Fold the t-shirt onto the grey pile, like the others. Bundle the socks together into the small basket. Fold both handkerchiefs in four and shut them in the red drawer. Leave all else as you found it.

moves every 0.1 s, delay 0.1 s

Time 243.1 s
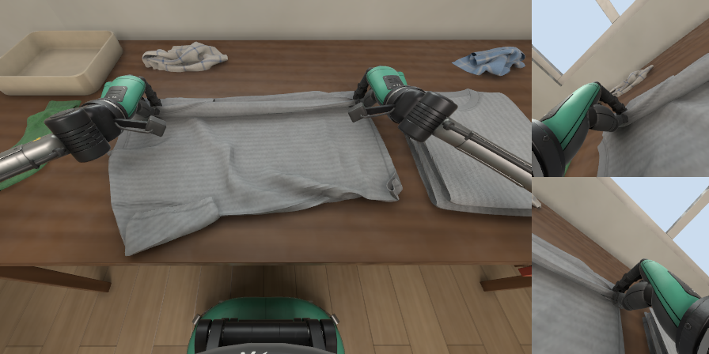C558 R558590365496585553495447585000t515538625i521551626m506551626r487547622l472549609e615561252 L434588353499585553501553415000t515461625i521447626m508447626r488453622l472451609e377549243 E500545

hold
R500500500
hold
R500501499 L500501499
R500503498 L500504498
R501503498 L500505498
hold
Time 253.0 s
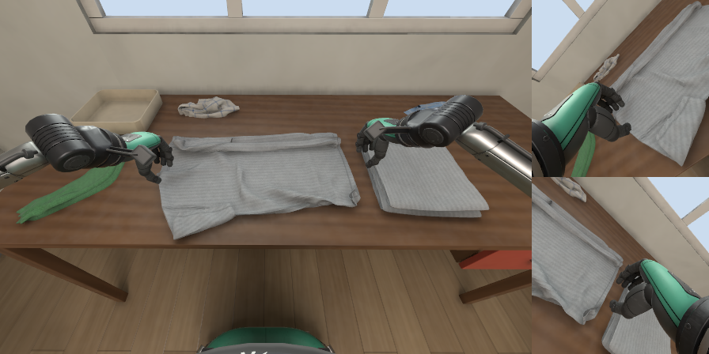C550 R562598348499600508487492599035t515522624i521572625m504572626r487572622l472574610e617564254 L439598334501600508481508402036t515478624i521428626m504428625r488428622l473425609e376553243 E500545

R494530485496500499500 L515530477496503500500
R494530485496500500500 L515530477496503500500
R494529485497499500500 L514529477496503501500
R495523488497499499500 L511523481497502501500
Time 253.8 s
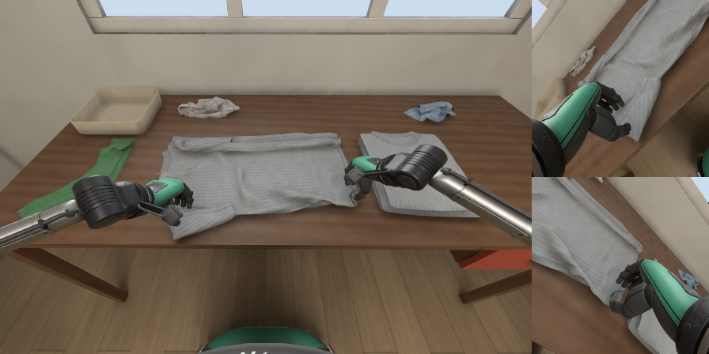C550 R558617338500600500486500599035t515522624i521572625m504572626r487572622l472574610e616569248 L448617319500600500474500403036t515478624i521428626m504428625r488428622l473425609e377558240 E500545

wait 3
R500503499500501500500t500502500m500499500r500498500l500498500 L500504499500501500500t500498500i500502500r500502500l500502500
R500508498t500509498i500496499m500497499 L500508497500502500500t501491499i500505499m500502500
R499513498500502500500t500502500i500499500m500499500 L500513495500503500500t500498500i500502500m500501500
R499516498500504500500t500508498i500496499m500497499 L500516494500503501500t500491498i500505499m500503499
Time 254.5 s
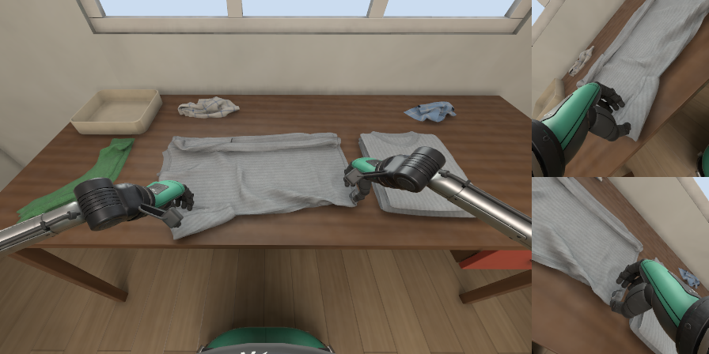C550 R558619338500600500487500599032t515524624i521571625m504571625r487571622l472573610e616569248 L448619318500600500473500404032t515476624i521430625m504428625r488429622l473427609e377558239 E500545

R499517497500504500500t500497501i500500501m500500501 L501517494500503501500t499503500i500499500m500501500
R499517497500504500500e498504498 L501517495500504500500
R499514497500503500500m500501500 L500514495500503500500
R500509499500502500500 L500510496500502500500t500503501
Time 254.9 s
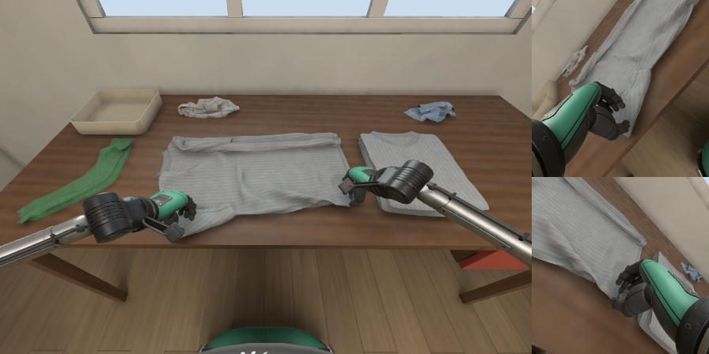C550 R558626337500600500492500600029t515526624i521570625m504570626r487570622l472572610e615572247 L449626316500600500468500405028t515474623i521431625m504430625r488430622l473427609e378559238 E500545

R500505499
hold
L500500500
R500500500
hold
R500502500 L500502500
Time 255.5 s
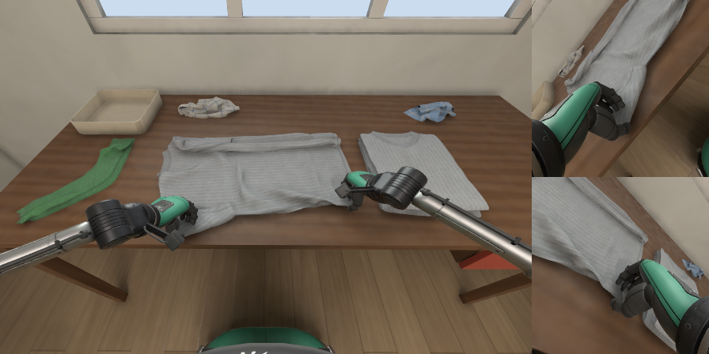C550 R558629336500600500494500600030t515524624i521570626m504570625r487570622l472572610e614573247 L449629315500600500467500406032t515477624i521431625m504430625r488430622l473427609e378560238 E500545

R500504500 L500504501
R500505500 L500505501
R500505500 L500504500
R500505500 L500504500
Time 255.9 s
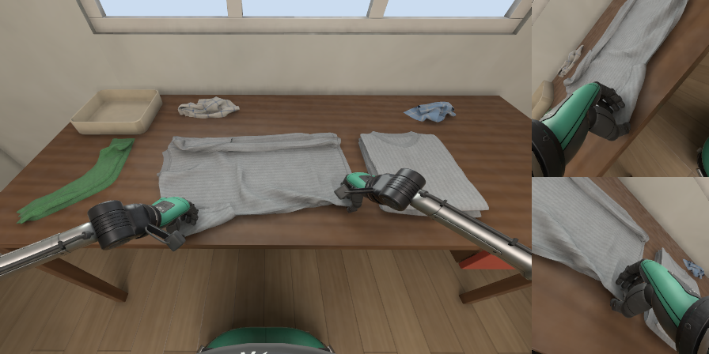C550 R557630336500600500494500600030t515524624i521570626m504570625r487570622l472572610e614573247 L449631315500600500467500406032t515477624i521431625m504430625r488430622l473427609e378561238 E500545

R500505500 L500505500
R500505500 L500506500
R500499500 L500499500i500499501
Rm500501501 L500499499i500498501m500499501
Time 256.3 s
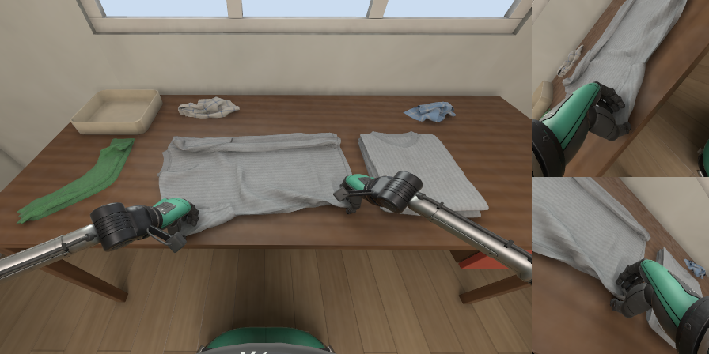C550 R557632337500600500494500600030t515524624i521569626m504569625r487570622l472572610e613574247 L449632316500600501467501406031t515477624i521432625m504431625r488430622l473427609e379562238 E500545

hold
R500500500
hold
Li500498501
hold
R500501500 L500501500
R500502500 L499502500
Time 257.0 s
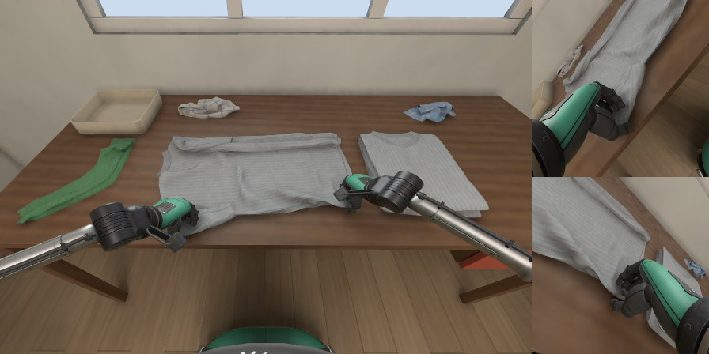C550 R557632336500600500494500600031t515524624i521570626m504570625r487570622l472572610e613574247 L449631315500600500467500406031t515477624i521431626m504430625r488430622l473427609e378561238 E500545

R500502500
R500502500 Li501498500
R500503500 L500502500
L500503500
Li500497500
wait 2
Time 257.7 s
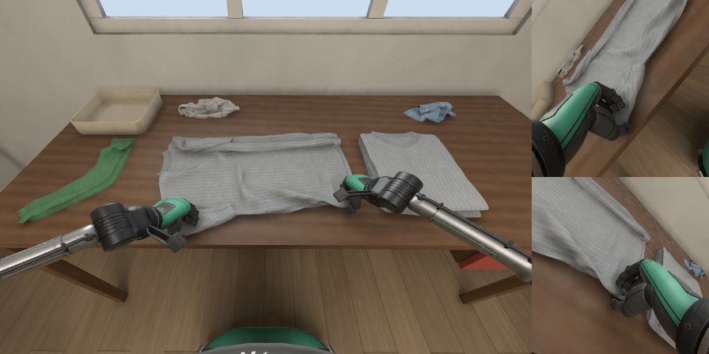C550 R557632337500600500494500600030t515524624i521569626m504569625r487570622l472572610e613574247 L449632316500600501467501406032t515477624i521430625m504430625r488430622l473427609e378562238 E500545

Rt500505500i500494500m500496500r500495500l500495500 Lt500494500i500504500m500505500r500505500l500505500
hold
Ri500494500m500496500r500495500l500495500 Li500504500m500505500r500505500l500505500
Rt500504500i500494499m500496500r500494500l500494500 Lt500495500i500504500m500505500r500505500l500505500
Rt500504500i500494500m500496501r500495500l500494500 Lt500496500i500504500m500505500r500505500
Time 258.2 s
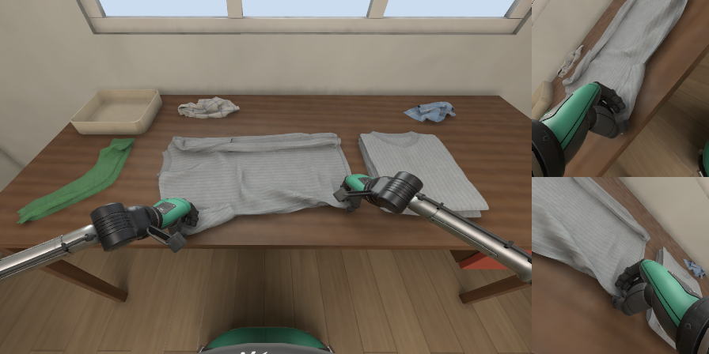C550 R557632337500600500494500600021t515529624i521564626m504565625r487565622l472567610e613574246 L449632316500600501467501406022t515471625i521434625m504435625r488435622l473432609e378562238 E500545

Ri500494500m500496501r500494500l501493500 L499503499t500496500i500504500m500505500r500505500l500505500
R500503499t500504500i500495500m500496501r500494500l501493500 Lt500495500i500504500m500505500r500505500l500504500
Rt500504500i500493499m500495500r500494500l500494500 Lt500495500i500504500m500505500r500505500l500504500
Rt500504500i500493499m500495500r500494500l500494499 Lt500495500i500504500m500505500r500505500l500504500
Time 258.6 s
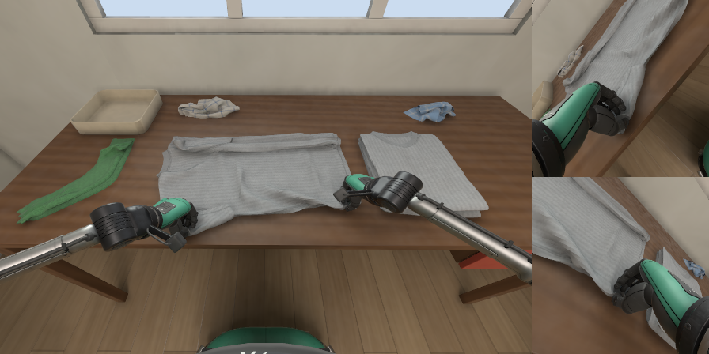C550 R558632337500600501494499600011t515533624i521558626m504560625r487557622l473558610e613574247 L449632316500600501467501406011t515466625i521439625m504440625r488442622l472438609e378562238 E500545

Rt500505500i500494500m500495500r500494500l500494499 Lt500495500i500504500m500505500r500505500l500504500
Rt499505500i500495500m500496501r500494500l500494500 Lt500495500i500504500m500505500r500505500l500504500
Rt499506500i500494499m500496501r500494499l500495500 Lt500494500i500504500m500505500r500505500l500505500
Rt500507499i500494498m500495500 Lt500492499i500505500m500506500r500505500l500505500
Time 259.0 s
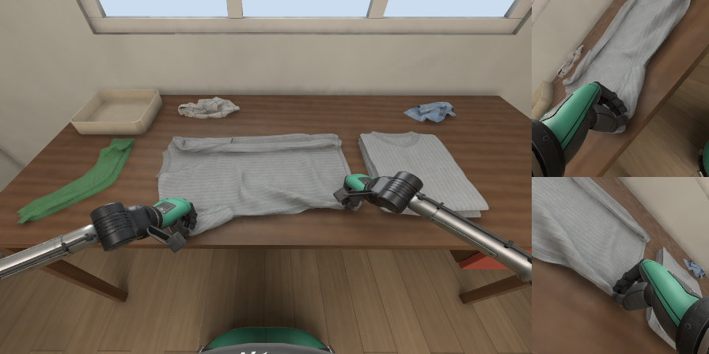C550 R558632337500600501494499600002t515537625i521553626m504555625r487550622l472551609e613574247 L449632316500600501467501406003t515462625i521443625m504445626r488448622l472443609e378562238 E500545

R500503498t500508499m500499500 Lt500492499i500506500m500501500r500505500l500505500
Rt501513496i499493497m500497498 Lt500496499i500507500l500505500
R500503499t503528488i498484493m501493496 L499503498t500494498i500505499m500503499
Rt505541477i497475488m501489494 Lt501478492i499511495m500508497
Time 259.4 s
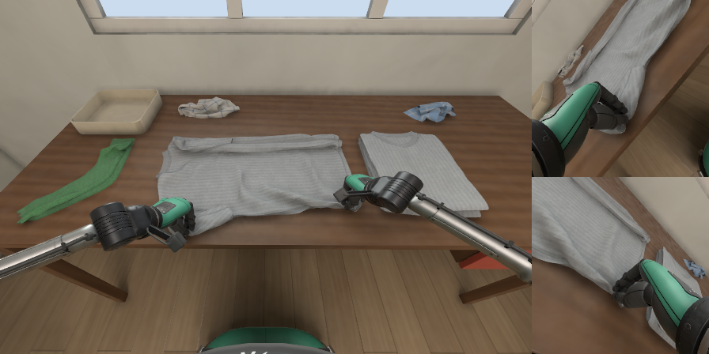C550 R557632337500600500494500600000t515539625i521552626m504553625r487547621l472549609e613574247 L449631316500600501467501406002t515462626i521446627m504445626r488452622l472450609e378562238 E500545

R500502500500501500500t506543474i497473487m501488494 Lt504461482i498518491m501513494
Lt506450472i498522487m501515492
R500503500i497473486 Li497523487
Rt508533479
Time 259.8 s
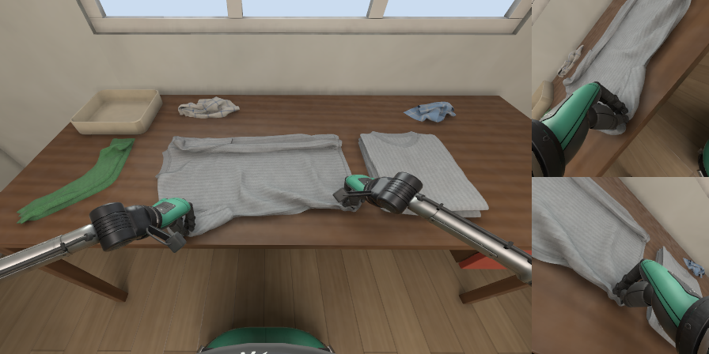C550 R558632336500600500495500600000t513549621i521546624m505549623r487547621l472549609e613574246 L449631315500600501467500406000t517461626i522446626m508446626r488453622l472451609e378561238 E500545

Ri497479488 Lm495515492
hold
R500503500
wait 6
L500502500
hold
L500503500
hold
hold
hold
R500498501 L500502500
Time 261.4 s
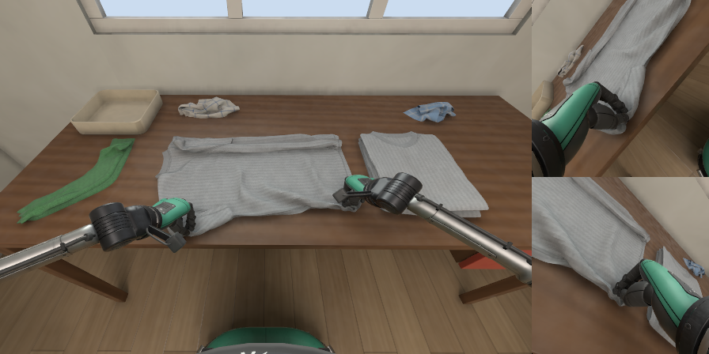C550 R558633337500600501495499600000t513550621i521546624m505550623r487547621l472549609e613574246 L449631315500600501467500406000t517460626i522446626m509446626r488453622l472451609e378561238 E500545

R500494502
R501488505m500490495 L500501500
R501483506 L500500500
R501481505t508532479 L500499501
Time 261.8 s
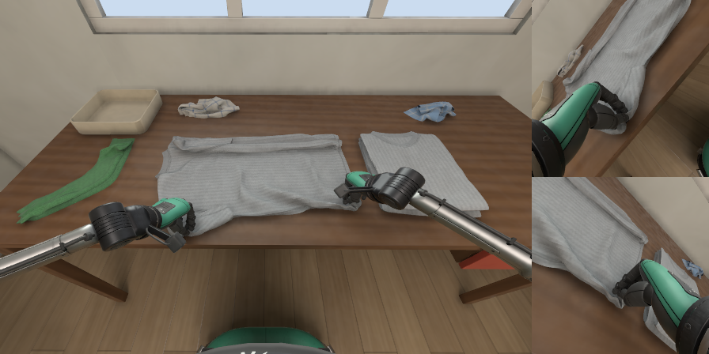C550 R558629338500600500495500600000t512551621i521546624m502550624r487547621l472549609e613574247 L449631315500600500467500406000t517460626i522446626m509446626r488453622l472451609e378561238 E500545

R500481505i497479488 L500498501
R501481505 L500497501
R501481506 L500497500
R502481505t505515493i499492496m503495499r500504500l500504500 L500497500
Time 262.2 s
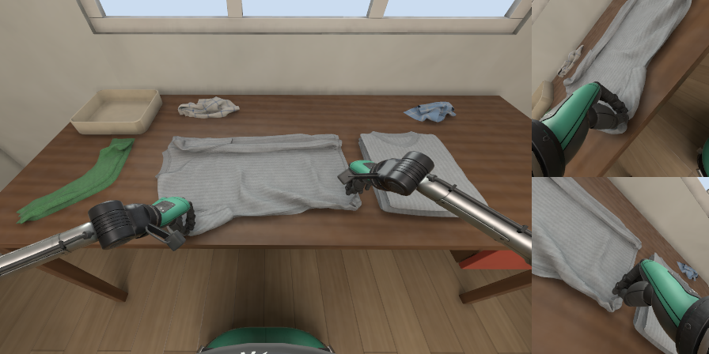C550 R558621340500600500495500600000t512551621i521546624m502549624r487547621l472549609e614572249 L449630315500600500467500406000t517460626i522446626m509446627r488453622l472451609e378561238 E500545

R501482505t505512495i499494497m503496499 L500497500
R501485504t503507496i499496498m502497499
R500489503t501505497i499497499m500498499 L500499501
R500494502t501501499i500499500m499499500
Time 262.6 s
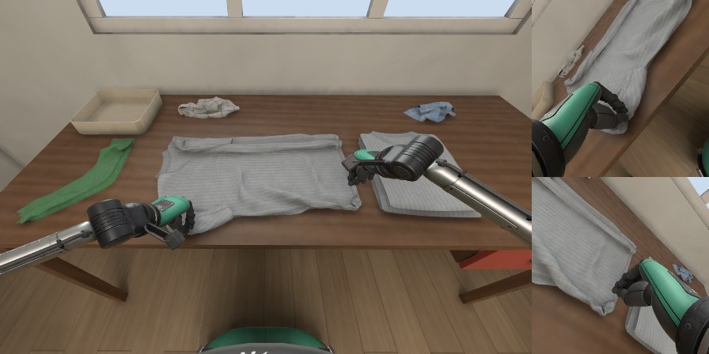C550 R559614342500600500495500600000t513550621i522548625m504550625r487551621l472553609e614570251 L449629315500600500467500406000t517460626i522446626m509446627r488453622l472451609e378560238 E500545

Rt500496501i501502501m499501501
Rt500495501i501502501
Rt499495500
hold
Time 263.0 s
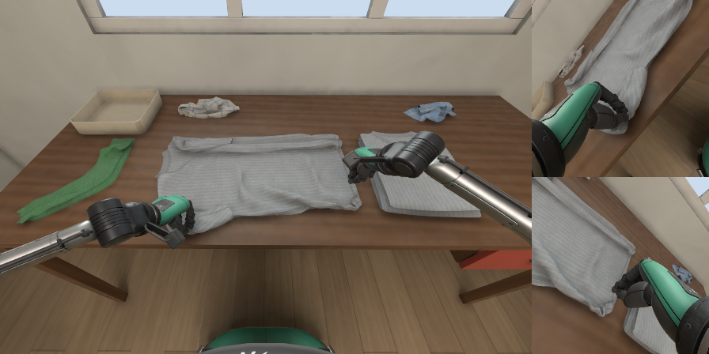C550 R559613342500600500495500600000t513548621i523548625m503550625r487551621l472553609e614570252 L449629316500600500467500406000t517460626i522446626m509446627r488453622l472451609e378561238 E500545

Rt499497500
Ri501503501
Rt499497500m499502501
hold
Ri501503501m499502502
Rt499497501i502503501
Rt499491502i502507501m499507501r500506501l499507501
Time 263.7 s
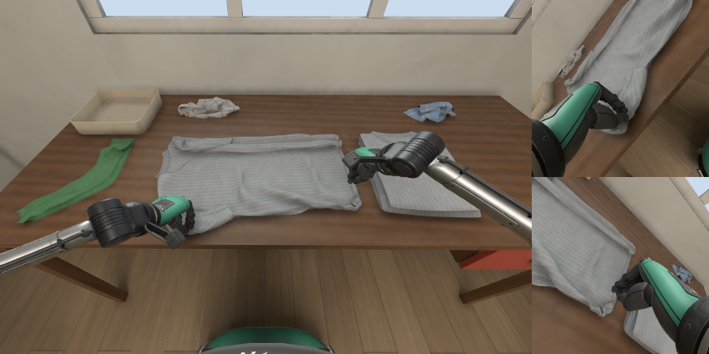C550 R558613342500600500495500600000t512546620i524550626m502551626r487551621l472553609e614570252 L449629316500600500467500406000t517460626i522446626m509446627r488453622l472451609e378561238 E500545

Rt499478503i501518503m500519501r500513501l499517502
Rt500472502i501527502m500524501r499523501l499521501
Rt501477501i499522501m501519500r500517500l501520499
Rt501488500i499515499m502510499r501510499l502511498
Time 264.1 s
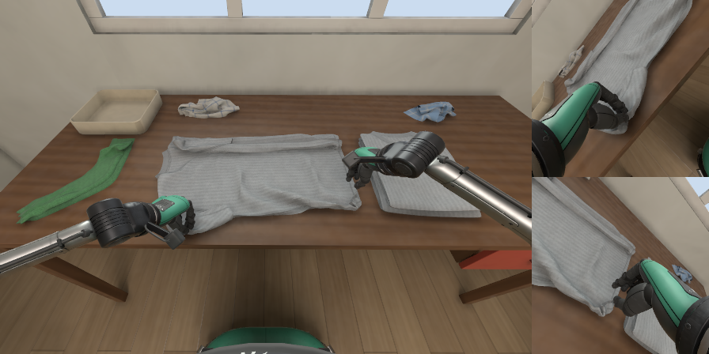C550 R558613342500600500495500600024t511527623i525563629m501568628r487564622l471568611e614570252 L449629316500600500467500406000t517460626i522446626m509446627r488453622l472451609e378561238 E500545

Rt501496500i498506497m502504498r501507499l501506499
Rt501499501i498503498
Ri498501498
Rt502501501r500501500
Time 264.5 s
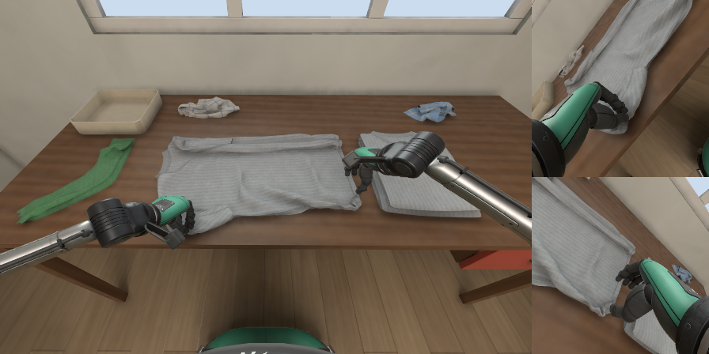C550 R558613342500600500495500600048t513515623i523578627m503578626r488577622l472580609e614570252 L449629316500600500467500406000t517460626i522446626m509446627r488453622l472451609e378561238 E500545

hold
Rm500499500
Ri499500500
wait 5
R500502498
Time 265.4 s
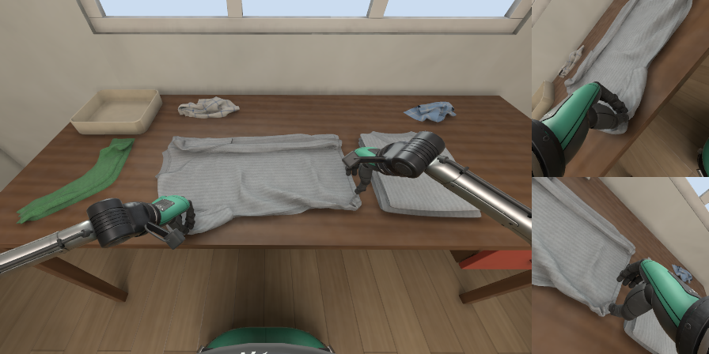C550 R558613342500600500495500600047t514516624i521578626m504578626r488578622l472580609e614570252 L449629316500600500467500406000t517460626i522446626m509446627r488453622l472451609e378561238 E500545

R500505497
R499508496
R499511495
R499512494
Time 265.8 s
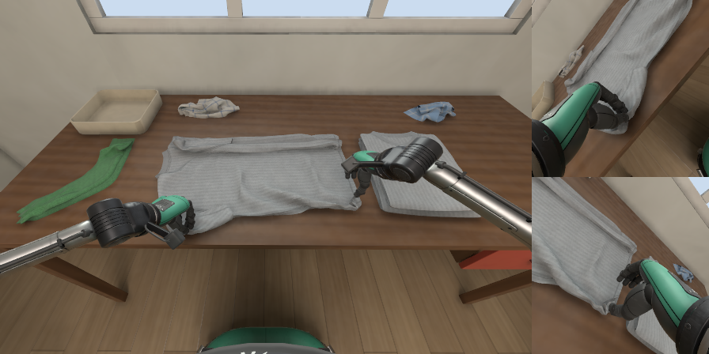C550 R558616341500600500495500600047t514516624i521578626m504578626r488578622l472580609e614570251 L449629316500600500467500406000t517460626i522446626m509446627r488453622l472451609e378561238 E500545

R499512494500499500500
R498512494
R499511494
R499509495
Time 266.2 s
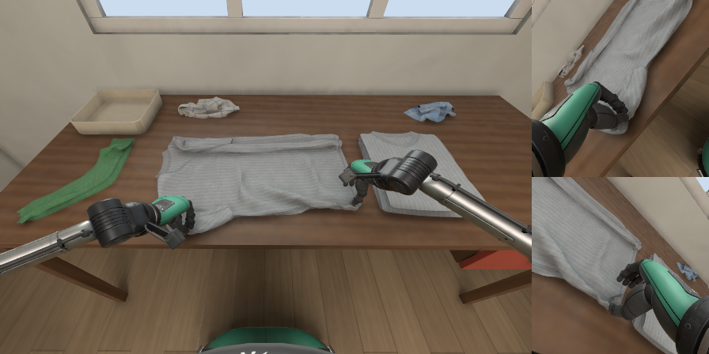C550 R558621338500600500494500600047t514516624i521578626m504578626r488578622l472580609e615571249 L449629316500600500467500406000t517460626i522446626m509446627r488453622l472451609e378561238 E500545

R499507496
hold
hold
hold
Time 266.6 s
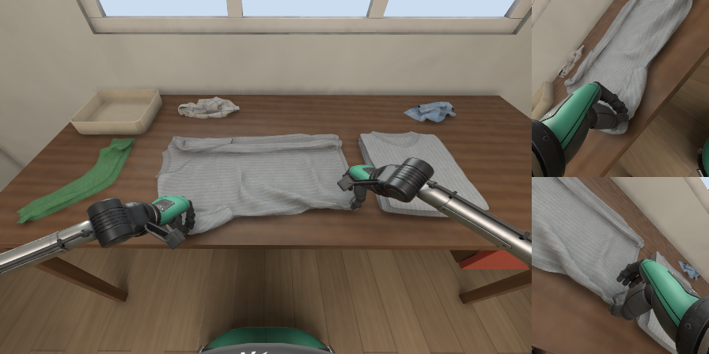C550 R557623337500600500494500600047t514516624i521578626m504578626r488578622l472580609e615572247 L449629316500600500467500406000t517460626i522446626m509446627r488453622l472451609e378561238 E500545

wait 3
R499506500
R497511501
R497513500
R498512500
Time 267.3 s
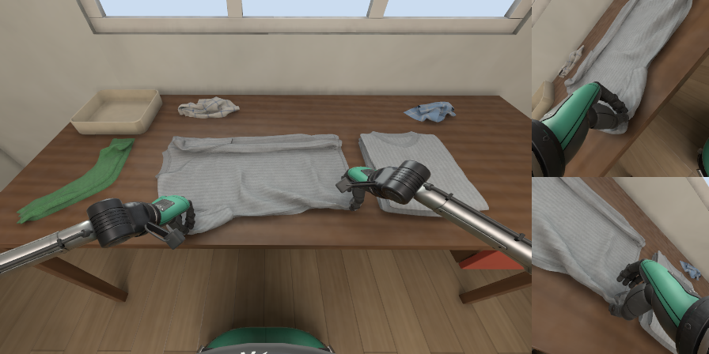C550 R557626337500600500494500600047t514516624i521578626m504578626r488578622l472580609e614573247 L449629316500600500467500406000t517460626i522446626m509446627r488453622l472451609e378561238 E500545

R498508500
hold
hold
hold
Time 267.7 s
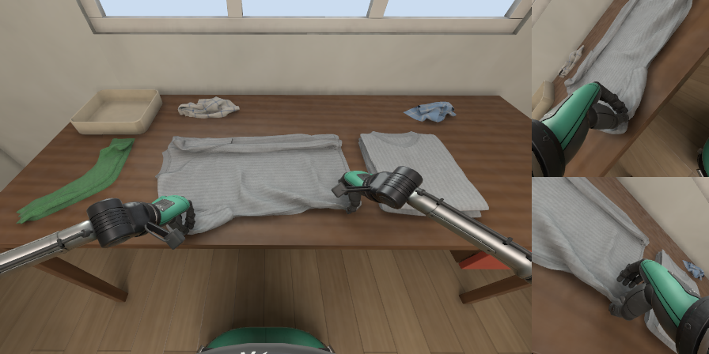C550 R556629337500600500494500600047t514516624i521578626m504578626r488578622l472580609e613575247 L449629316500600500467500406000t517460626i522445626m509446627r488453622l472451609e378561238 E500545

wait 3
R501502500
R501504500
R500505500
R500505500
R500505500
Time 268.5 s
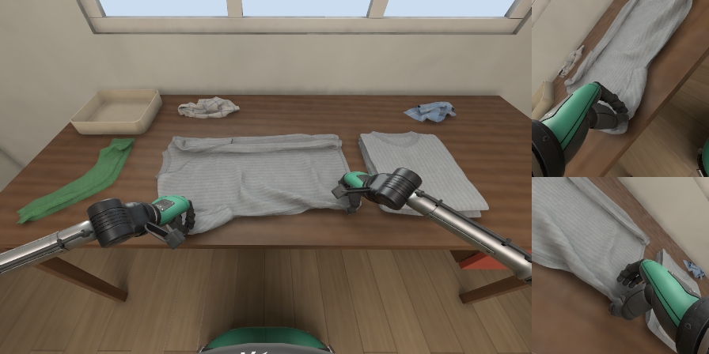C550 R556631337500600500494500600047t514516624i521578626m504578626r488578622l472580609e612575247 L449629316500600500467500406000t517460626i522445626m509446627r488453622l472451609e378561238 E500545

R500505500
R500505500
R500505499
R500499499
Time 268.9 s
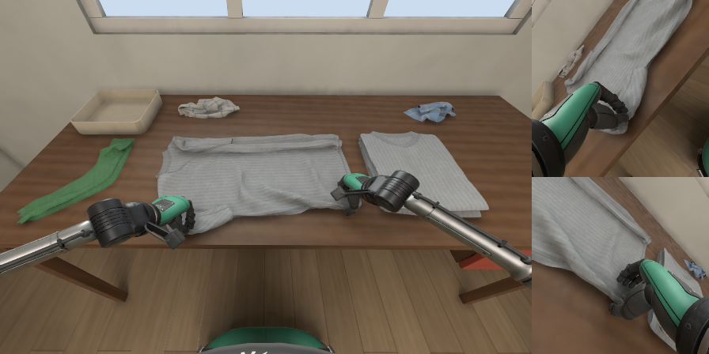C550 R556632338500600501494499600046t514516624i521577626m504577625r488578622l472580609e612576247 L449629316500600500467500406000t517460626i522445626m509446627r488453622l472451609e378561238 E500545

Rm501501500
hold
hold
R500500500
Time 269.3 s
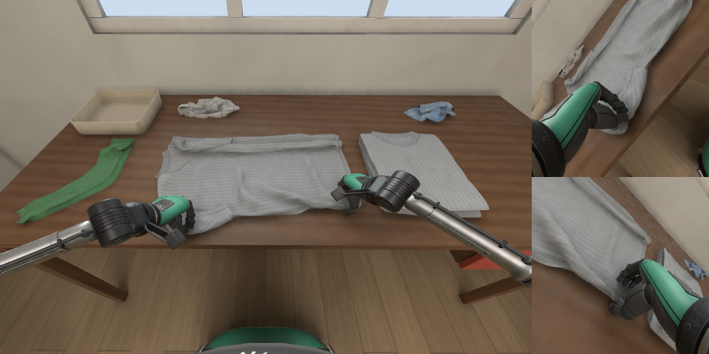C550 R556632337500600500494500600047t514516624i521578626m504578625r488578622l472580609e612576247 L449629316500600500467500406000t517460626i522445626m509446627r488453622l472451609e378561238 E500545

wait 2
R500501500m499500500
R500502500
Ri500500499
R500502499m500500501
R500503499
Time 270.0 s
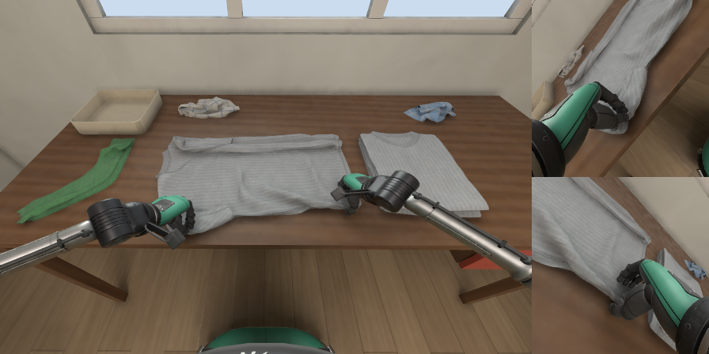C550 R556632337500600501494499600047t514516624i521577625m504578625r488578622l472580609e612576247 L449629316500600500467500406000t517460626i522445626m509446627r488453622l472451609e378561238 E500545

hold
Ri500500501
Rm500501501
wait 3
Rt501505500i500495500m500495500r500495500l500496500
hold
Rt500505500i500495500m500495500r500495500l501496500
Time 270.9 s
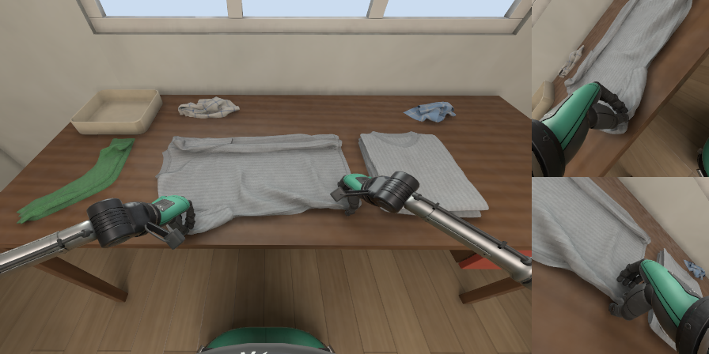C550 R556632337500600501494499600045t515516624i521577626m504577625r488577622l472579609e612576247 L449629316500600500467500406000t517460626i522445626m509446627r488453622l472451609e378561238 E500545

Rt500504500i500494500m500495500r500495500l501496500
Rt500504500i500494500m500495500r500495500l500495500
Rt500504500i500494500m500495500r500495500
Rt500504500i500494500m500495500r500495500l500496500
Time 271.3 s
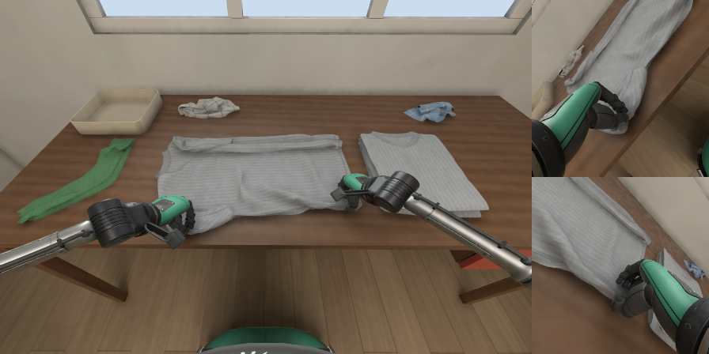C550 R556632338500600501494499600034t515522624i521571626m504571625r488570622l473573609e612576247 L449629316500600500467500406000t517460626i522445626m509446627r488453622l472451609e378561238 E500545

Rt500504500i500494500m500495500r500495500l500495500
R501503499t500504500i500493500m500495500r500495500l500495500
Rt500505500i500493500m500495500r500495500l500495500
Rt500505500i500493499m500495500r500495500l500494500
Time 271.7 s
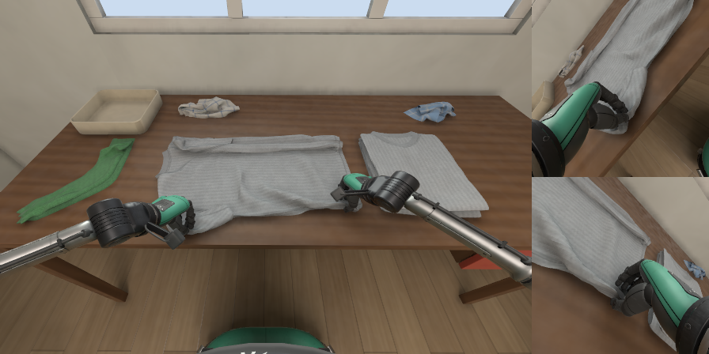C550 R556632338500600501494499600024t515527624i521566626m504566625r488564622l472568609e612576247 L449629316500600500467500406000t517460626i522445626m509446627r488453622l472451609e378561238 E500545

Rt500505500i500492499m500495500r500495500l500494500
Rt500505500i500493499m500494500r500495500l500494500
Rt500505500i500494500m500495500r500495500l500494500
Rt500505500i500494500m500495500r500495500l500494500
